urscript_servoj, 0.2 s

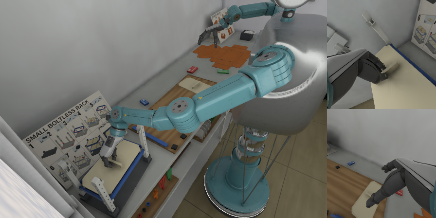R joints 57 91 -54 133 68 -50 67, 412 -301 354, 8 39 -92, 99 -15 2, 96, tips 15 -12 123, 21 106 124, 4 106 125. L joints 64 45 -73 49 37 -79 104, 531 566 146, 2 4 -100, 3 -100 -4, 5, tips 15 -35 125, 22 -56 126, 4 -55 126. Torso joints 406. Base. Camera 72 845 835, 40 -64 -65, -88 -48 -6
servoj([0.9890, 1.5854, -0.9393, 2.3254, 1.1953, -0.8725, 1.1709]) # right
rq_move(0) # right
set_thumb([0.015, -0.012, 0.123]) # right
set_index([0.021, 0.106, 0.124]) # right
set_middle([0.004, 0.106, 0.125]) # right
servoj([1.1207, 0.7871, -1.2677, 0.8483, 0.6442, -1.3790, 1.8202]) # left
rq_move(241) # left
set_thumb([0.015, -0.035, 0.125]) # left
set_index([0.022, -0.056, 0.126]) # left
set_middle([0.004, -0.055, 0.126]) # left
set_torso([0.406])
set_base([0.000, 0.000, 0.0000])

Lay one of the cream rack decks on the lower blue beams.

servoj([0.9888, 1.5861, -0.9395, 2.3256, 1.1956, -0.8717, 1.1707]) # right
servoj([1.1145, 0.7800, -1.2677, 0.8390, 0.6409, -1.3712, 1.8240]) # left
rq_move(255) # left
set_thumb([0.015, -0.047, 0.121]) # left
set_index([0.021, -0.050, 0.124]) # left
set_middle([0.004, -0.050, 0.123]) # left
